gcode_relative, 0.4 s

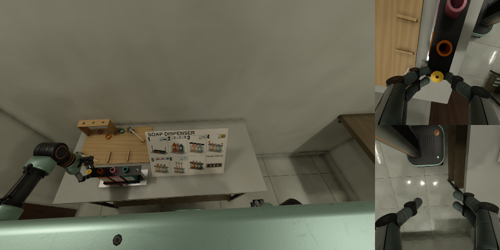R 129 -303 958, 0 0 -100, 100 0 0, 59, tips 0 -39 145, 12 38 146, -12 38 146. L 358 472 966, 0 0 -100, -98 -17 0, 29, tips 0 24 145, 12 -23 146, -12 -22 147. Base. Camera 122 -3 1685, 56 -3 -83, -5 -100 0

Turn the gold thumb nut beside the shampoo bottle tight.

T1 G91 G1 X0.0 Y0.0 Z0.0 A0.0 B0.0 C0.0 S60.1
T2 G91 G1 X1.5 Y-0.7 Z0.4 A0.0 B0.1 C44.1 S29.1
